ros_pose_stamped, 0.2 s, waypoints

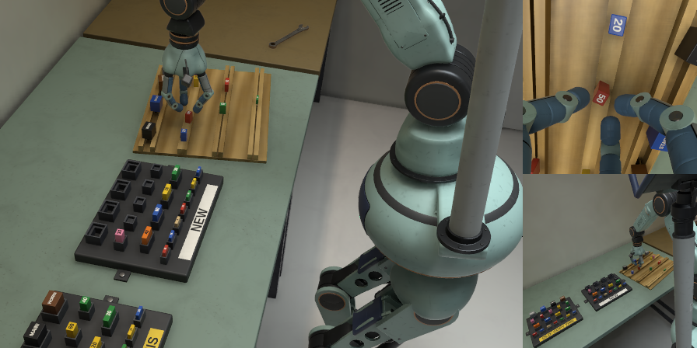R 479 -71 67, 0 0 -100, 98 -18 0, 21, tips 0 -28 147, 12 7 147, -12 7 147. Base. Camera 150 1034 864, 10 -75 -65, -98 -19 7
pose: {position: {x: 0.4794, y: -0.0713, z: 0.0674}, orientation: {x: -0.768, y: -0.640, z: -0.002, w: 0.000}}
gripper: {position: 0.0208}
thumb: {thumb_x: 0.0000, thumb_y: -0.0282, thumb_z: 0.1466}
index: {index_x: 0.0116, index_y: 0.0065, index_z: 0.1467}
middle: {middle_x: -0.0115, middle_y: 0.0073, middle_z: 0.1467}
base: {forward: 0.0000, left: 0.0000, turn_left: 0.000}

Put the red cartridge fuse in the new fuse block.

pose: {position: {x: 0.4794, y: -0.0713, z: 0.0629}, orientation: {x: -0.757, y: -0.653, z: -0.002, w: 0.000}}
gripper: {position: 0.0211}
thumb: {thumb_x: 0.0000, thumb_y: -0.0284, thumb_z: 0.1463}
index: {index_x: 0.0122, index_y: 0.0070, index_z: 0.1471}
middle: {middle_x: -0.0114, middle_y: 0.0073, middle_z: 0.1468}
base: {forward: -0.0001, left: -0.0001, turn_left: 0.000}
